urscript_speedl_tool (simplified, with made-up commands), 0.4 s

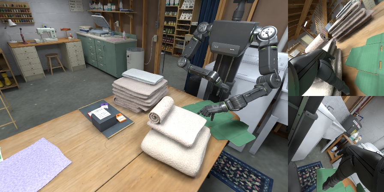R 690 567 1024, 22 97 -4, 96 -22 -18, 61, tips 13 -11 103, 13 89 104, 5 37 63, -8 34 56, -18 33 50. L 405 558 703, -25 97 6, 95 26 -20, 61, tips 13 11 103, 13 -89 104, 5 -37 63, -8 -33 56, -18 -32 50. Base. Camera 654, 2 51 86, 100 -3 0

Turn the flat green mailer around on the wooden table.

right: speedl(in_tool([-0.007, -0.026, 0.079, 0.00, 0.00, 0.00]), a=5)
right: rq_move(64)
right: set_thumb([0.000, 0.000, 0.000])
right: set_index([0.000, 0.000, 0.000])
right: set_middle([0.000, 0.000, 0.000])
right: set_ring([0.000, 0.000, 0.000])
right: set_little([0.000, 0.000, 0.000])
left: speedl(in_tool([-0.002, 0.016, 0.079, 0.00, 0.00, 0.00]), a=5)
left: rq_move(62)
left: set_thumb([0.000, 0.000, 0.000])
left: set_index([0.000, 0.000, 0.000])
left: set_middle([0.000, 0.000, 0.000])
left: set_ring([0.000, 0.000, 0.000])
left: set_little([0.000, 0.000, 0.000])
set_base([0.000, 0.000, 0.000])
